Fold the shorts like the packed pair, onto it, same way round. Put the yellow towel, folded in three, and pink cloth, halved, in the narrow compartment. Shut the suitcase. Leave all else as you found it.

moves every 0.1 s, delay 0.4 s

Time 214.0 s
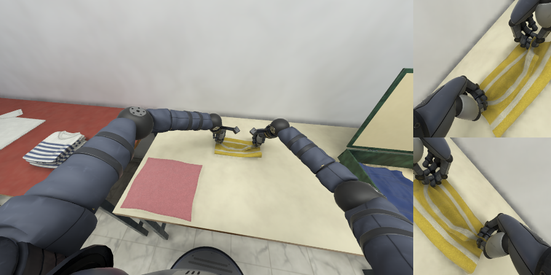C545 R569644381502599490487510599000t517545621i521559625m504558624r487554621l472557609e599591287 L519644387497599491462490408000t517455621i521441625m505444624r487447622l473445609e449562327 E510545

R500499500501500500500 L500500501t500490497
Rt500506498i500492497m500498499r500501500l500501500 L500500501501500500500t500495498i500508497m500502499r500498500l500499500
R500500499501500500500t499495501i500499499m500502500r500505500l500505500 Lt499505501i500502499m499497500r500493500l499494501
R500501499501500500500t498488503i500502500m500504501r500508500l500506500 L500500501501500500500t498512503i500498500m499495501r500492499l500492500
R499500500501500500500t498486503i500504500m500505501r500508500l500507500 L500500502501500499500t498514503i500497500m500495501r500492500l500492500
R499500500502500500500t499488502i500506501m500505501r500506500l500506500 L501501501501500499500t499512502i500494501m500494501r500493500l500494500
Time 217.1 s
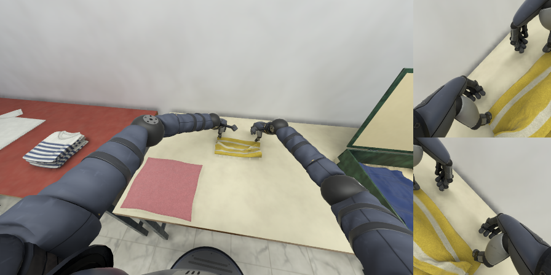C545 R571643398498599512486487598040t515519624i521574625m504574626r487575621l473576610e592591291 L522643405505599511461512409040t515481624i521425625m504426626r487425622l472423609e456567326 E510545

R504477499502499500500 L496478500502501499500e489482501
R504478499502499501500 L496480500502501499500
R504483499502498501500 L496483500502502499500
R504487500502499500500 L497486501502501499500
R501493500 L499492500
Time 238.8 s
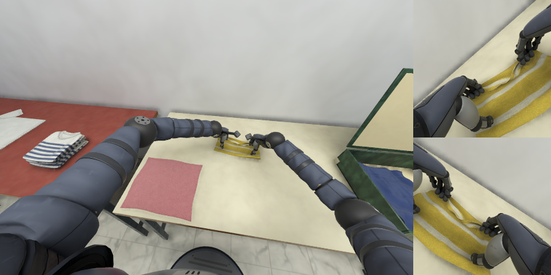C545 R564649379487599505513496599059t515510625i521584626m504584625r488583621l472587610e600601278 L525649391510600500465504406061t515491624i521415625m504415625r488415622l472412609e450569326 E510545

R500500502t500487498i500509500m500505500r500508500l500508497 L501501503t501511499i500493500m500490500r500492500l500493497
R501500503500500500500t500491499i500505500m500502501r500505500 L501500503t501508499i500495500m500491499r500494500l499493497
R501500503t500498501i500504500m500503501r500505500l499507497 L501500502t501507499i500495500m500490499r500495500l499493497
R500499503i500504499m500504500r500505500l499505497 L501500502t500505498i500496500m500495500r500495500l499493497
R500499502m500503500l500503498 L501500502500500500500t500502499i500497500m500499501l499493497
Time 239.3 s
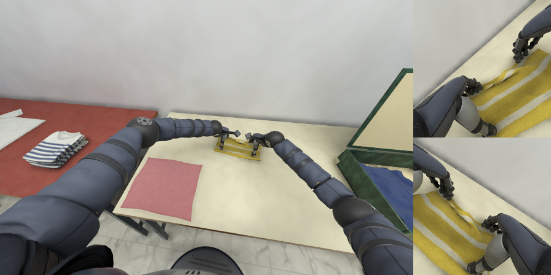C545 R564649380487599505513497599091t515492623i521596625m504599625r487597622l473594607e599600279 L525649392510600500465504406087t515507623i521404625m504406626r487404622l473408608e452570326 E510545

R501500502t500502501 L501499502i499500500r500499500
Ri500501500 Lt500492503i500505501m500503500r500507500l500502501
Lt499487504i500506501m500504500
Lt500486504i500504501
Rt499502500 Lt500492502i500500499r500502500l500502501
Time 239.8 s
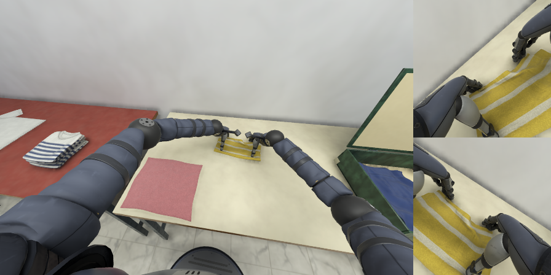C545 R564649382487599505513497599096t515488623i521603625m504604625r487604622l473600605e598600280 L526649393509600500465503406096t516516621i521397625m504396625r487396622l472400605e453570325 E510545

Lt500497501i500497499m500501500r500502500
Lt500501500i500496498
Lt500502500i500495498
Li500495498
Lt499502499i500495498
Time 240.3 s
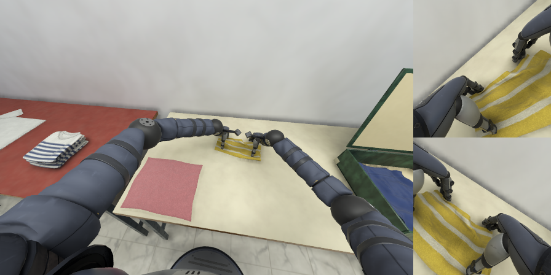C545 R564649382487599505513497599096t515489623i521604625m504604625r487604622l473600605e598600281 L526649393509600500465503406086t515504625i521407628m504400626r487403622l472403606e454570326 E510545

L500501500t499502499i500495498m500499500
Li501495498l500501500
R500499500 L500500500i501495498r500501500
R500496500t501500499 L500497501i501495498m500501500l500501500
R500493501t501500500 L500494501t500501500i500495498
R500491501t500499500 L500491501i500496498
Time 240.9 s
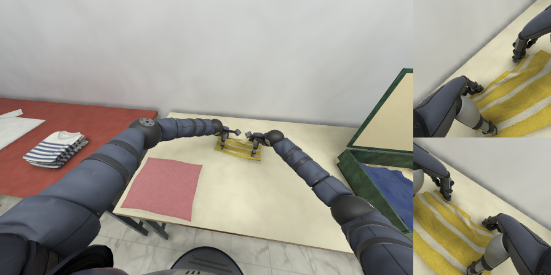C545 R564649382487599505513497599096t515490623i521604625m504604625r487604622l473600605e598600281 L526649393509600500465503406088t515506625i520407628m504400626r487405622l472404606e454570325 E510545

R500490501t500499501 L500490501t500502500i500490498m500497500r500491500l500495498
R500490501 L501489501
R500490500 L501489501l500495498
R500490500 L500490501l500496498e500490502
R500491500t500504501i500497501r500497500l499501500 L499491500t500498501i500500499r500502500l500499500e499491502
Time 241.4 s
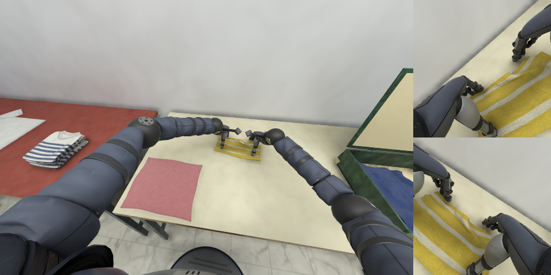C545 R564647382487599505513497599096t515490623i521604625m504604625r487604622l473600605e599599281 L526647394509600500465503406090t515508624i521407628m504400626r488406622l472405607e453569326 E510545

R500492499500499499500t500508502i500495501m500499500 L499492498t500493502m500501500
R500493496t500506501i500494501m500495500r500496500l499498501 L498493496500501501500t500497501i500498500r500501500
R500493493500498499500i500496500r500496500 L496493494501501501500t500496500i500499499m500504500r500504500l500502501
R501493491500498498500t500502500i500496500m500495500r500496500l500498501 L495493492i500505499m500504500r500504500l500506503
R501492489501498498500t500503500i500497500m500495500r500496500 L494492490501500500500i500503499m500504499r500504500
